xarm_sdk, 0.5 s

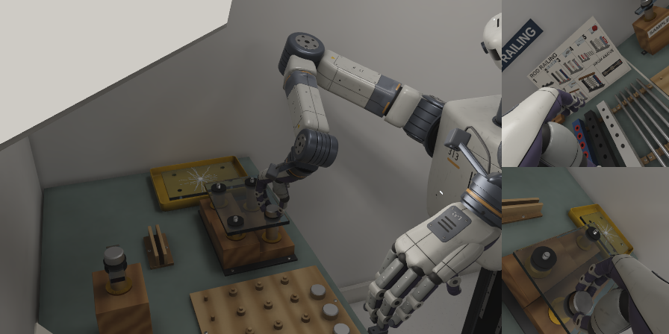R 460 -220 921, 0 1 -100, 41 -91 -1, 25, tips 11 26 124, 25 66 125, 6 67 125, -10 43 56, -22 41 51. L 460 305 1135, 0 0 -100, -100 0 0, 96, tips 15 12 123, 21 -106 124, 4 -106 125, -13 -107 122, -28 -104 102. Base. Camera 798 692 1596, -26 -83 -50, -96 30 0
right.set_servo_cartesian([459.6, -219.8, 921.2, -179.5, -0.3, 23.9])
right.set_gripper_position(225)
right.move_thumb(11.2, 26.1, 123.8)
right.move_index(25.2, 65.7, 125.4)
right.move_middle(6.2, 67.3, 125.0)
right.move_ring(-9.8, 42.6, 56.1)
right.move_little(-21.9, 41.3, 51.1)
left.set_servo_cartesian([460.2, 305.4, 1135.3, 180.0, 0.0, -90.0])
left.set_gripper_position(850)
left.move_thumb(15.1, 12.0, 123.1)
left.move_index(21.1, -105.7, 124.2)
left.move_middle(4.0, -106.2, 125.3)
left.move_ring(-12.5, -106.9, 121.5)
left.move_little(-28.1, -104.4, 102.2)
base.move(0.0, 0.0, 0.0)

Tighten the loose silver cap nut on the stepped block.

right.set_servo_cartesian([459.9, -220.9, 921.8, -179.7, -0.3, 8.2])
right.set_gripper_position(280)
right.move_thumb(11.0, 22.1, 123.7)
right.move_index(25.0, 70.0, 125.6)
right.move_middle(6.3, 71.4, 125.0)
right.move_ring(-9.9, 42.8, 56.0)
right.move_little(-21.4, 41.3, 51.1)
left.set_servo_cartesian([459.6, 305.6, 1135.2, 180.0, -0.1, -90.0])
base.move(0.0, 0.1, 0.0)
